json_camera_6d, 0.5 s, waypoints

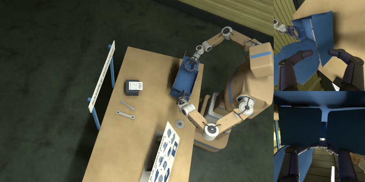R 450 -180 1967, -53 83 -20, 85 50 -17, 0, tips 0 -7 129, 0 3 130. L 357 32 1791, 12 -36 93, -42 83 37, 34, tips 0 29 130, 0 -22 131. Base. Camera 2525, 6 -45 -89
{"right": {"position": [0.450, -0.180, 1.967], "rotation": [0.040, 0.259, 0.965, 0.849, 0.501, -0.170], "gripper": 0.000, "thumb": [0.000, -0.007, 0.129], "index": [0.000, 0.003, 0.130]}, "left": {"position": [0.357, 0.032, 1.791], "rotation": [0.899, 0.434, 0.053, -0.421, 0.828, 0.371], "gripper": 0.034, "thumb": [0.000, 0.029, 0.130], "index": [0.000, -0.022, 0.131]}, "base": [0.000, 0.000, 0.000]}

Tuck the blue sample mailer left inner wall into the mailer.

{"right": {"position": [0.452, -0.175, 1.977], "rotation": [0.040, 0.271, 0.962, 0.850, 0.496, -0.175], "gripper": 0.001, "thumb": [0.000, 0.008, 0.118], "index": [0.000, -0.020, 0.111]}, "left": {"position": [0.345, 0.059, 1.782], "rotation": [0.898, 0.437, 0.052, -0.423, 0.822, 0.381], "gripper": 0.028, "thumb": [0.000, 0.023, 0.130], "index": [0.000, -0.022, 0.130]}, "base": [0.000, 0.000, 0.000]}
